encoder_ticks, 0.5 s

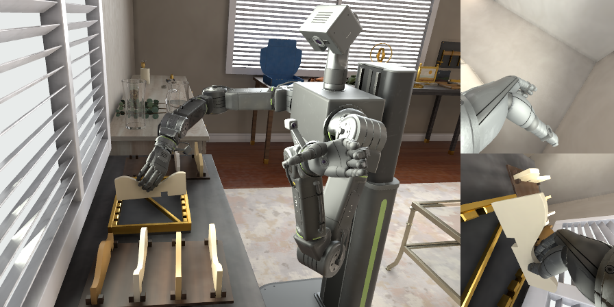R joints 85 27 -92 89 76 -38 -38, 630 21 862, 56 2 -83, -5 100 -1, 7, tips 13 29 105, 18 48 105, 4 49 105, -11 48 102, -23 45 92. L joints 16 12 29 146 121 62 -88, 352 508 1147, 67 72 17, 71 -57 -41, 81, tips 13 10 103, 18 -89 104, 3 -90 105, -11 -90 102, -24 -88 86. Torso joints 616. Base. Camera 592 966 1331, -19 -91 -36, -98 19 6
3017,2355,1006,3065,2912,1617,1616,7,13,29,105,18,48,105,4,49,105,-11,48,102,-23,45,92,2226,2190,2381,3711,3430,2751,1052,81,13,10,103,18,-89,104,3,-90,105,-11,-90,102,-24,-88,86,616,0,0,2048

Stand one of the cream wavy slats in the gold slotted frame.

2971,2345,998,3035,2881,1654,1599,0,12,45,99,17,40,102,4,44,103,-10,46,101,-23,45,92,2225,2190,2381,3710,3429,2751,1052,81,13,10,103,18,-89,104,3,-89,105,-11,-90,102,-24,-88,86,617,0,0,2048
